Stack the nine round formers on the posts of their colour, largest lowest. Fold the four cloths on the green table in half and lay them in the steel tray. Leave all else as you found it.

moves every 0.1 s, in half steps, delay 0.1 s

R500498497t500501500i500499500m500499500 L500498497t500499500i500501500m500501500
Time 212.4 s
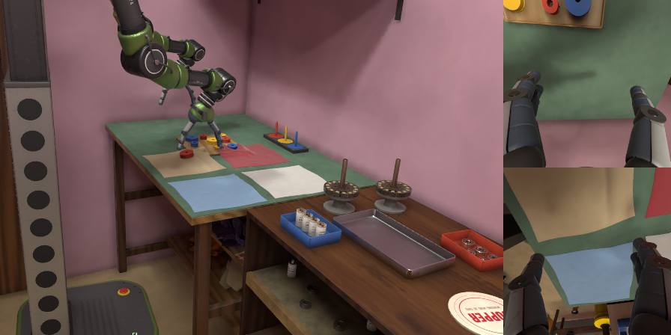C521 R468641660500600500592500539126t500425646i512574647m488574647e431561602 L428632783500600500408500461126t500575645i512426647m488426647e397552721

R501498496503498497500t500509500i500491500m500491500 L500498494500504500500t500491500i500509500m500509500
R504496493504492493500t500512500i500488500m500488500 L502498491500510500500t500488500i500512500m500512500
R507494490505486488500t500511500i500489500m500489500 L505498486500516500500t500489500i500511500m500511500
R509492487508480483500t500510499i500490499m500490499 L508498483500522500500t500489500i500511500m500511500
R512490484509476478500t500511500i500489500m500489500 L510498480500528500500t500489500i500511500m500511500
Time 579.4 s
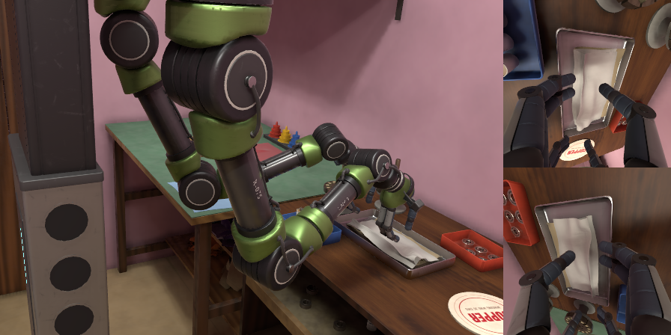C521 R608643524526595515417530453034t500474646i512525647m488525646e522624448 L590642559526595515582470548035t500526645i512475646m488475646e480623526

R471446487495500509500 L462450485495500509500
R472450489495500509500 L465454485495500509500
R475458489496500507500 L471460487496500507500
R480464493496500504500 L477468490496500507500
R484474494496500504500 L483476492
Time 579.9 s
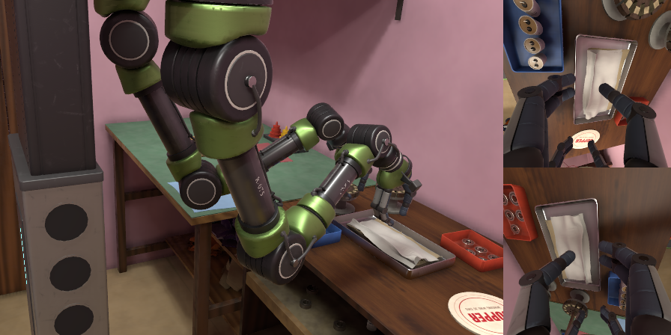C521 R602632522520597511415523452034t500474646i512525647m488525646e524623451 L582632556521597511584477548035t500526645i512475646m488475646e481623526

R490480496 L488482495499500504500
L493490496
hold
R497498497
hold
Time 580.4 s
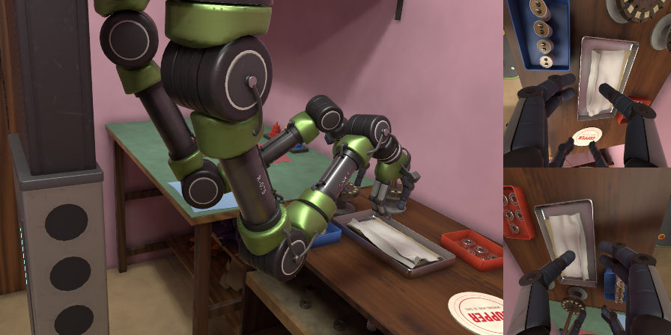C521 R600628521518598510415521451034t500474646i512525647m488525646e524622452 L580628555518598510585479548035t500526645i512475646m488475646e482622526

hold
R491498495t500496500i500504500m500504500 L491498495t500505500i500495500m500495500
R484498491499500501500t500493500i500507500m500507500 L484498491499500501500t500507500i500493500m500493500
R472496483 L471496485
R462496477499502504500 L461496478497500503500
R449496470497502506500 L449496470496500504500
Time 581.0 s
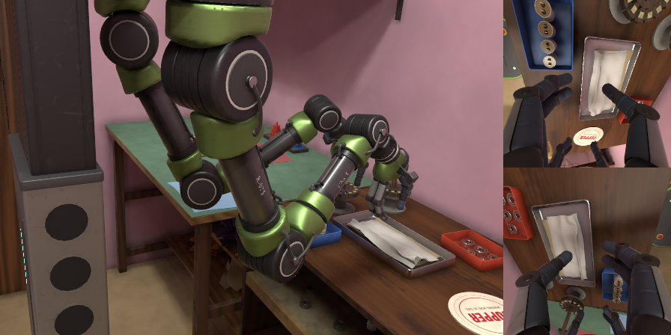C521 R598628519518598509415520451045t500468646i512530647m488530646e523623451 L578628554517598510585480549046t500532645i512470647m488469646e481623526

R437494465497502506500 L439496464496498507500
R430494461496500507500 L431494460496498507500
R425494457496500507500 L425494457496498507500
R425494457495500509500 L424494456496500507500
R424496456495502509500 L425494457495500509500
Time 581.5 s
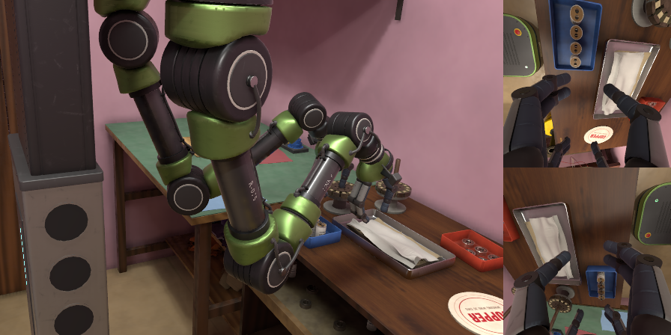C521 R585627512514599507414516452048t500467646i512532647m488532646e517626446 L565627547514599507585485550048t500533645i512468647m488468646e473626523

R425496457495502509500 L425494457495500509500
R428496457496502507500 L428494460495498509500
R436496461496500507500 L434496462496498507500
R442494466496500507500 L442496466496500507500
R452496473 L452496473497500506500
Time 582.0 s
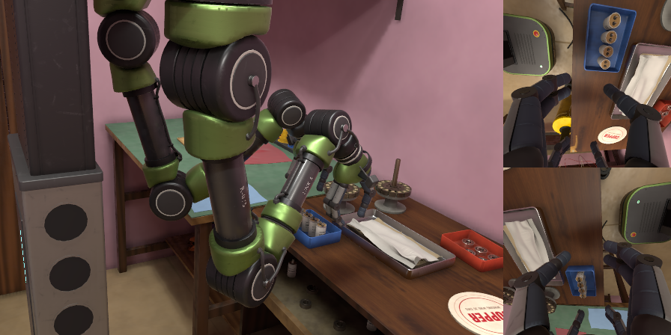C521 R570627504509599505413510452048t500467646i512532647m488532646e510629439 L551627539509600504586490551048t500533645i512468647m488468646e464629520

R461496478497500506500 L461496478497500506500
R471498485 L472498483
R481498488 L481498488
R488500492
L494498497
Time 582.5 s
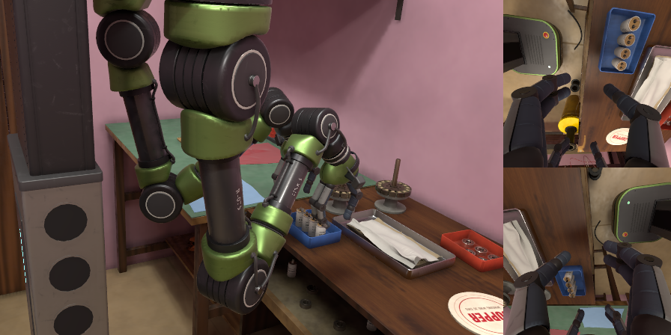C521 R561626499505600503412506452048t500467646i512532647m488532646e507630436 L541626533505600503586494551048t500533645i512468647m488468646e460630519

hold
hold
hold
B500502500
B500508500
B500516500
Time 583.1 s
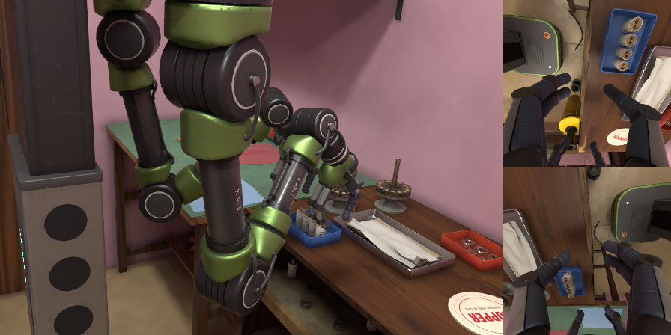C521 R560626498505600503412506452048t500467646i512532647m488532646e506630436 L541626533505600503586495551048t500533645i512468647m488468646e460630519

B500525500
B500533501
B500541501
L496500502 B500548501
B500554500
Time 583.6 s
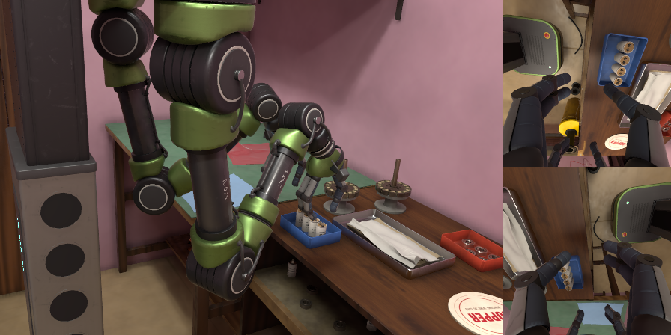C521 R553626511505600503412506452048t500467646i512532647m488532646e499630449 L534626546505600503586495551048t500533645i512468647m488468646e452630532

B500560501
B500564501
B500568501
B500570501
R497498500 B500572501
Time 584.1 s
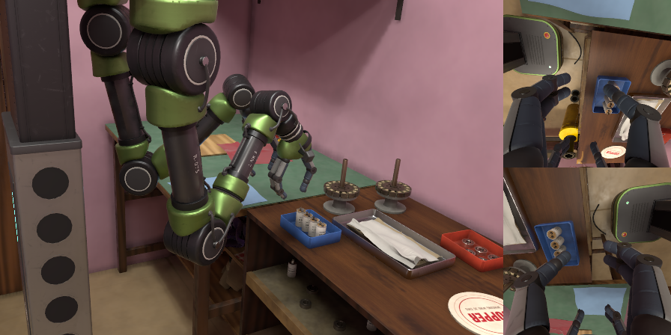C521 R538626539505600503413506452048t500467646i512532647m488532646e484630477 L518626574505600503586495551048t500533645i512468647m488468646e436630560

B500572501
B500572501
B500570501
B500567501
B500563501
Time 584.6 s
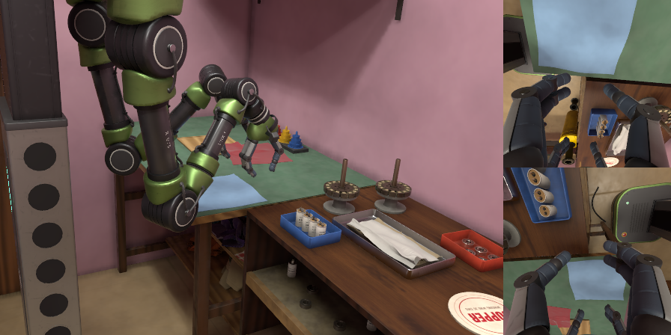C521 R518626573505600503413506451048t500467646i512532647m488532646e465630510 L498626608505600503586495552048t500533645i512468647m488468646e417630593

B500558501
B500552501
B500546501
B501539501
B501531500
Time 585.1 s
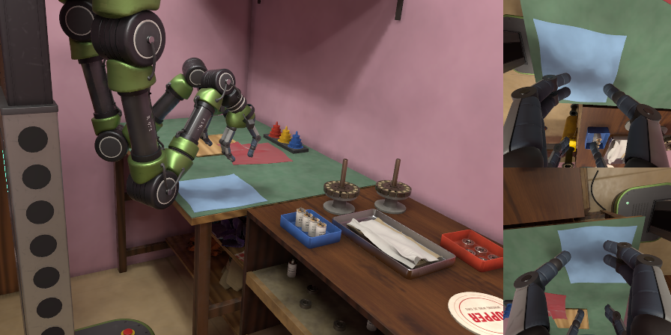C521 R504626597505600503413506451048t500467646i512532647m488532646e450630536 L484626632505600503585495552048t500533645i512468647m488468646e402630619

B500523500
B500515500
hold
hold
hold
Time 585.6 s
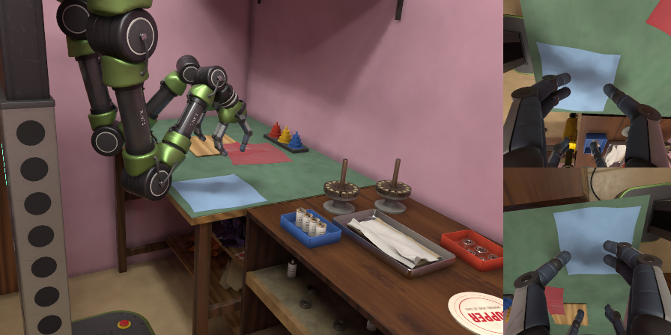C521 R498626609505600503413506451048t500467646i512532647m488532646e445630546 L478626644505600503585494552048t500533645i512468647m488468646e397630628

hold
hold
hold
hold
hold
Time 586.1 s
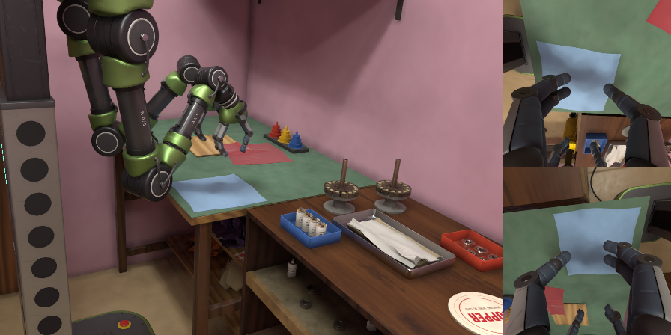C521 R498626608505600503413506451048t500467646i512532647m488532646e445630545 L478626643505600503585495552048t500533645i512468647m488468646e397630628

hold
R497506497 L499506499
R497514497 L497514497
R496524496499500501500 L496524496499500501500
R495534493 L497534495
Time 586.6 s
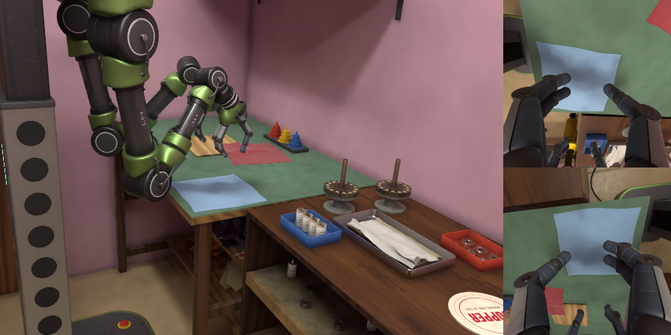C521 R498627608505600503413506451048t500467646i512532647m488532646e444630545 L478627643505600503585494552048t500533645i512468647m488468646e396630628

R494546492497500503500 L495546493499500504500
R494556489499500504500 L497554492499502504500
R494560489499502504500 L495562490497502503500
R492564488499502504500 L495564490497502503500
R491564489496502504500 L494566492497500503500
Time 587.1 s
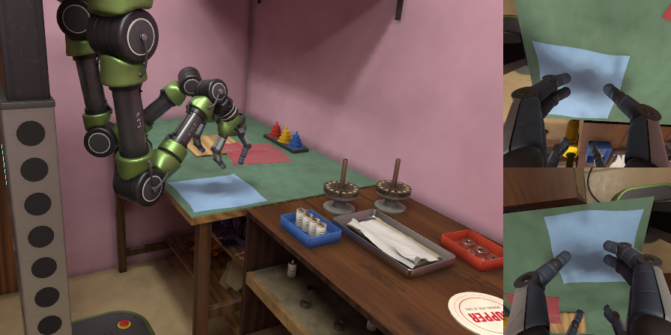C521 R497637607502600502413503451048t500467646i512532647m488532646e440631539 L477637642502600502586497551048t500533645i512468647m488468646e390631627

R492566490 L495566493497500503500
R494566492497500503500 L497566495497500503500
R495564493 L497564495
R497558495 L498558496499500501500
R497552497 L497552497
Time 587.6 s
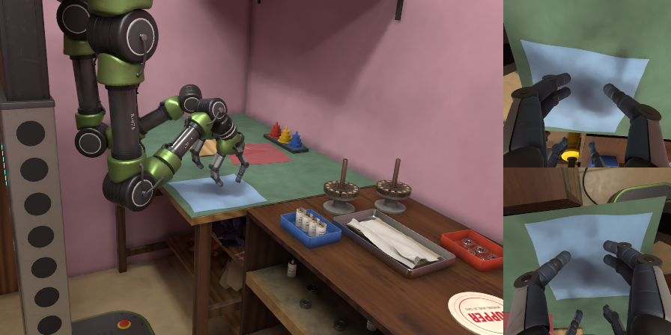C521 R496650605500600499412499452048t500467646i512532647m488532646e436631532 L477650640500600500586501551048t500533645i512468647m488468646e384631627

R497544497 L499542499
R499534499 L499534499
R499526499 L499526499
R499516499 L497518500
R499510499
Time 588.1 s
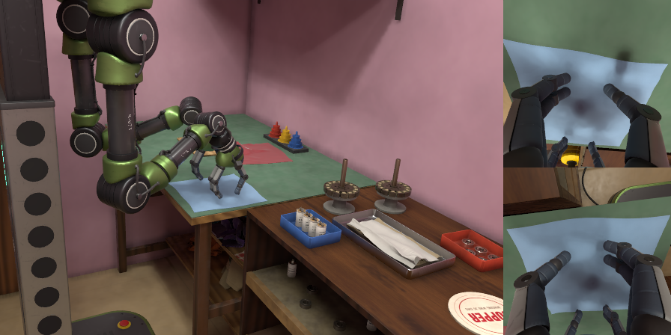C521 R496660605499600499412499452048t500467646i512532647m488532646e434631529 L477660640499600499586501551048t500533645i512468647m488468646e380631627

hold
hold
hold
L499500499
R497506500 L499506499
R497514500 L499514499
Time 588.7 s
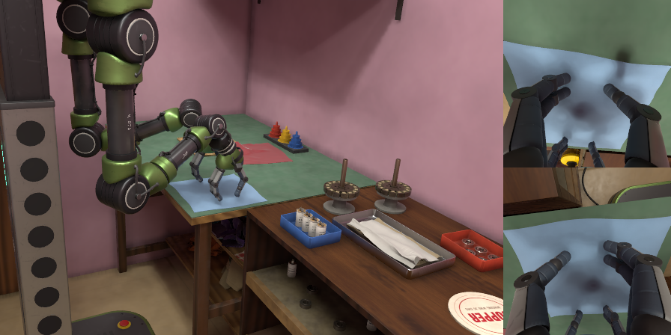C521 R496662605499600499412499452048t500467646i512532647m488532646e434631529 L477662640499600499586501551048t500533645i512468647m488468646e380631627

R497518500 L499520499
R497516500 L499520499
R497512500 L499514499
R499510499500500503500 L499510499
R499510499500500503500
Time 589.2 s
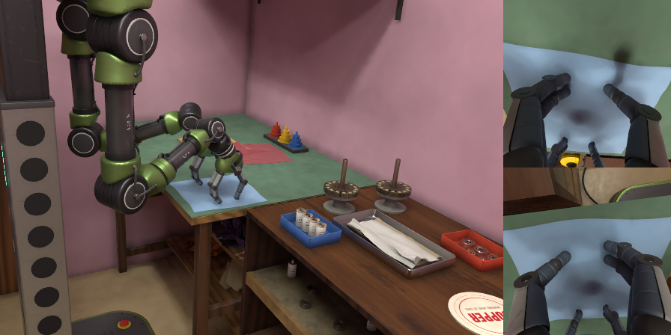C521 R496665605500600500412500452048t500467646i512532647m488532646e433631528 L477665640499600500586501551048t500533645i512468646m488468646e379631627

R499508499 L499506499t500500501m500500501
R499506499
L499504499
R499504499 Li500500501
hold
hold
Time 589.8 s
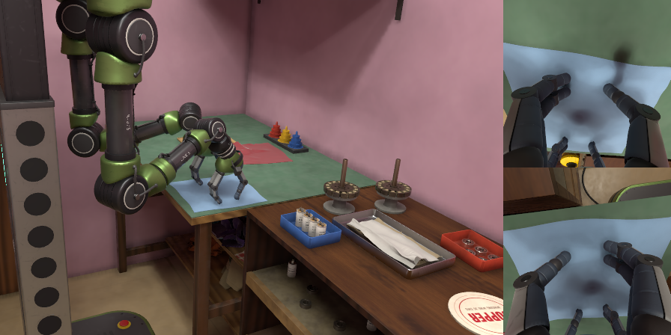C521 R496665605499600500412499452048t500467645i512532647m488532646e433631528 L477665640499600500586501551048t500533646i512468647m488468647e379631627

Rt500505500i500495500m500495500 Lt500495500i500505500m500505500
L499504499
Lt500495500i500505500m500505500
Rt500505500i500495500m500496500 Lt500494500i500506500m500505500
Rt500505500i500495500m500496500 Lm500505500
R496506499t500502500i500495500m500496500 Lt500494500i500506500m500505500
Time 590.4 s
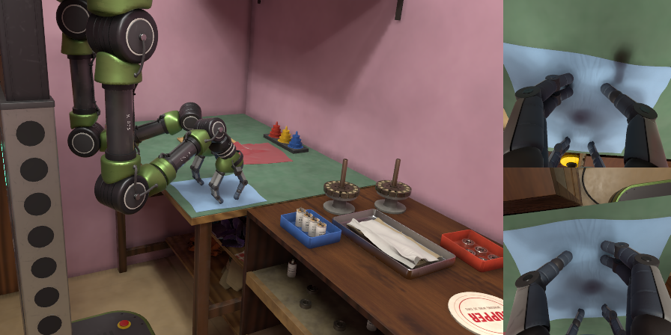C521 R496665605499600500412499452041t500469645i512528647m488527646e433631528 L477665640499600499586501551041t500529646i512472647m488472647e379631627

Rt500499500i500495500m500496500 Lt500494500i500506500m500506500
Rt500499500i500495500m500496500 Lt500494500i500506500m500506500
Ri500495500m500496500 Lt500494500i500506500m500506500
Ri500495500m500496500 Lt500494500i500506500m500506500
R500504500i500495500m500496500 L499504501t500494500i500506500m500506500
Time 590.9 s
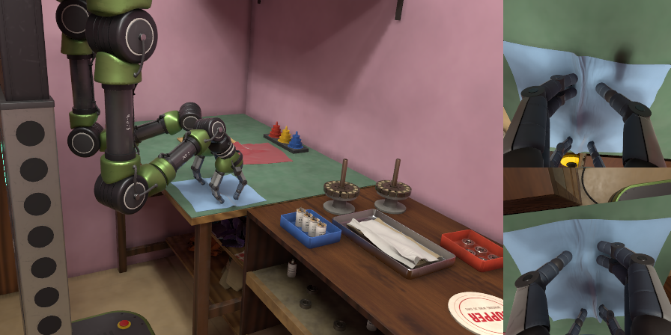C521 R495665605499600500412499452036t500469645i512523647m488520646e433631528 L477665640499600499586501551026t500521646i512479647m488478647e379631627

Ri500495500m500496500 Lt500494499i500506499m500506499
Ri500494500m500496500 Lt500494499i500506499m500506499
Ri500494500m500496500 Lt500494500i500506500m500506500
Ri500497499m500496500 Lt500495500i500505500m500505500
Ri500499499m500496500 L499504499t500495500i500505500m500505500
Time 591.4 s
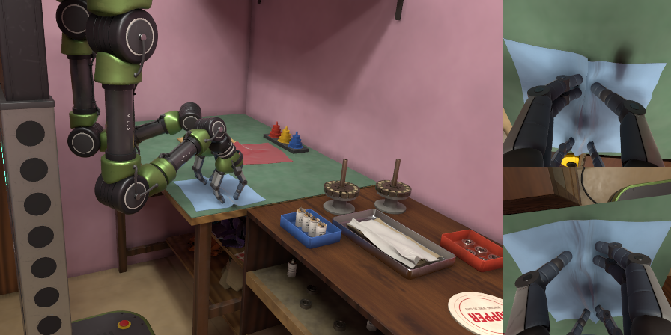C521 R495665605498600500412498452031t500469645i512520647m488515646e433631528 L477665640499600499586501551011t500513646i512486647m488486647e379631627

Rm500496500 Lt500494500i500506500m500505500
Ri500501500m500496500 Lt500494500m500505500
Rm500495500 Lt500494500i500501500m500505500
Rm500495500 Lt500498499i500501499m500506499
Rm500495500 Lm500507499
Rm500495500 L497504500t500494497i500506498m500505498
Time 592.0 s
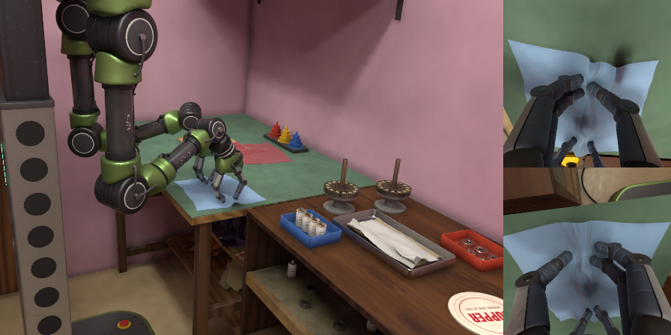C521 R495665605499600500412499452028t500469645i512519646m488509647e433631528 L477664640499600499586501551004t500510646i512487647m488490648e379631627

Rt500508499i500495499m500494498 Lt500485494i500511496m500511495
R501506499t500516495i500489496m500489494 Lt500478489i500517493m500516492
Rt500523492i500483494m500484492 L500506500t500478488i500518492m500518491
Rt500519493i500485495m500487494
Rt500512496m500491497
Rt500510497i500494499m500490497 L497504500
